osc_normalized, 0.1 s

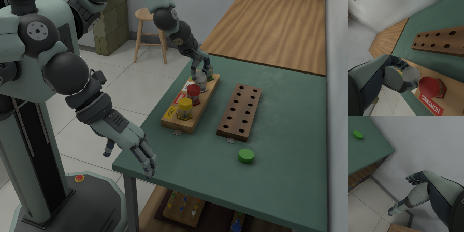R 492 -266 231, 0 0 -100, 100 0 0, 81, tips 13 -10 103, 18 89 104, 3 90 105, -11 90 102. L 471 286 122, 0 -1 -100, -40 -92 1, 39, tips 13 -13 104, 20 -65 105, 5 -65 105, -8 -36 47. Base. Camera 713 -635 667, -27 75 -61, 93 36 3

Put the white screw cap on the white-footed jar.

[0.001, 0.003, 0.000, 0.000, 0.000, 0.000, -1.00, 0.000, 0.000, 0.000, 0.000, 0.000, 0.000, 0.000, 0.000, 0.000, 0.000, 0.000, 0.000, -0.006, 0.083, -0.019, 0.002, -0.001, 0.116, 0.40, 0.000, 0.000, 0.000, 0.000, 0.000, 0.000, 0.000, 0.000, 0.000, 0.000, 0.000, 0.000, 0.000, 0.000, 0.000]
